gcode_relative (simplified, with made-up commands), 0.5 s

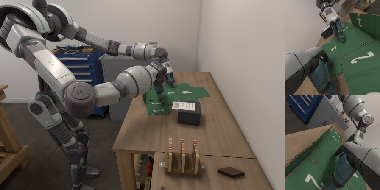R 700 -68 18, 24 0 -97, 2 100 0, 87, tips 22 -16 150, 22 129 153, 9 54 93. L 789 144 6, 18 -6 -98, -22 97 -10, 32, tips 24 -22 136, 24 -94 138, 9 -55 93. Base. Camera 584 -1106 559, -1 89 -45, 100 -2 -6

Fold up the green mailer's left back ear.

T1 G91 G1 X0.0 Y0.0 Z0.0 A0.0 B0.0 C0.0 S72.8
T1 M100 (index) -1.2 0.8 -0.8
T2 G91 G1 X4.7 Y-14.1 Z4.7 A0.0 B-0.3 C0.0 S32.6
